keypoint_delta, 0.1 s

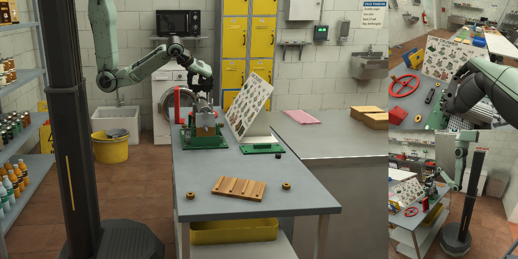R 28 359 1624, -5 89 45, 100 1 9, 50, tips 19 12 149, 19 110 151, 8 54 76, -14 51 67. Base. Camera 1460, 0 33 94, 100 0 0

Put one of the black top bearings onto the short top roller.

R499504500515500501485500498t502520498i501485501m500500500r500500500 B500500500
